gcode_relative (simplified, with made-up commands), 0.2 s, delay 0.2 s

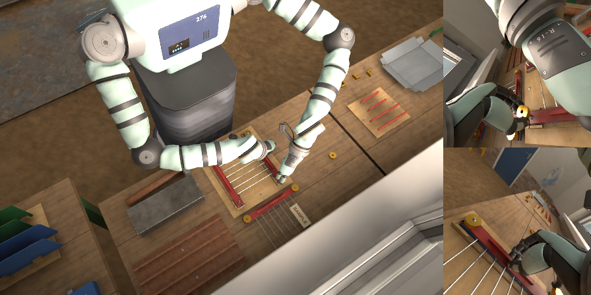R 418 91 32, 0 0 -100, 0 100 0, 1, tips 12 32 104, 20 46 105, 6 46 105. L 520 91 55, 1 -1 -100, -53 85 -1, 16, tips 13 -24 104, 20 -54 105, 5 -51 105. Base. Camera 709 -263 1001, -37 22 -90, 52 85 0

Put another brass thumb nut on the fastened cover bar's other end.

T1 G91 G1 X0.0 Y0.0 Z0.0 A0.0 B0.0 C0.0 S0.0
T2 G91 G1 X-0.5 Y0.0 Z-0.3 A0.0 B0.0 C0.0 S0.7
